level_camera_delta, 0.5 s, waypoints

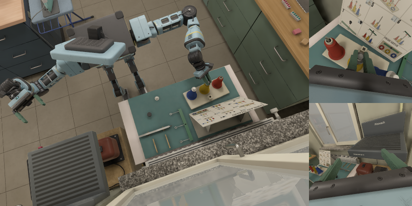R -683 819 218, 75 7 -66, -66 2 -75, 110. L 284 1109 482, 50 69 -53, -73 0 -69, 16. Base. Camera 2037, -7 95 29, 100 7 0

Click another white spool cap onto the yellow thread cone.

R502500499500500500500 L502503500499500499485 B500500500
